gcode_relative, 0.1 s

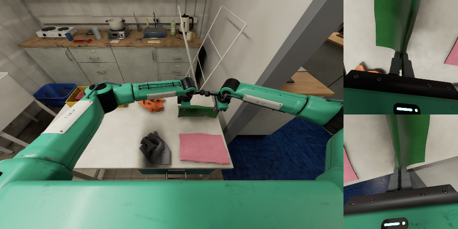R 612 -279 961, 21 0 -98, 98 0 21, 4. L 622 -80 960, 21 -1 -98, -98 0 -21, 6. Base. Head 0 52. Camera 133 -2 1517, 62 0 -79, 0 -100 0

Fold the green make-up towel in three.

T1 G91 G1 X-4.3 Y0.3 Z-1.9 A-0.5 B-1.1 C0.5 S0.0
T2 G91 G1 X-4.3 Y-0.3 Z-1.8 A0.0 B-1.6 C0.0 S7.3
